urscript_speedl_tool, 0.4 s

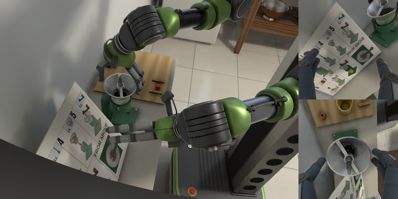R -46 589 554, 1 100 1, 96 -1 -29, 107, tips 0 -63 146, 12 62 147, -12 61 147. L 0 554 353, -78 58 23, 61 62 49, 126, tips 0 75 145, 12 -74 147, -12 -74 147. Base. Camera 782, 6 77 64, 100 -7 0

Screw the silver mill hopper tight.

speedl(in_tool([0.001, 0.000, 0.007, 0.00, 0.00, 0.00]), a=5) # right
rq_move(91) # right
set_thumb([0.000, 0.013, 0.002]) # right
set_index([0.000, -0.005, 0.002]) # right
set_middle([0.000, -0.007, 0.002]) # right
speedl(in_tool([0.001, 0.001, -0.001, 0.00, 0.00, 0.00]), a=5) # left
rq_move(0) # left
set_thumb([0.000, 0.000, 0.000]) # left
set_index([0.000, 0.000, 0.000]) # left
set_middle([0.000, 0.000, 0.000]) # left
set_base([0.000, 0.000, 0.000])
